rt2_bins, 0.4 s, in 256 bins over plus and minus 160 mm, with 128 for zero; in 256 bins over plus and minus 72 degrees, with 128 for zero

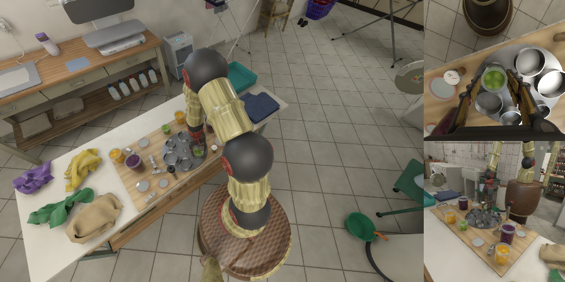R 475 -76 78, 0 0 -100, 26 97 0, 62. Camera 33 150 1003, 42 -31 -85, -59 -80 0

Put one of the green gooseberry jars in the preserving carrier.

0 128 128 127 128 128 128 112
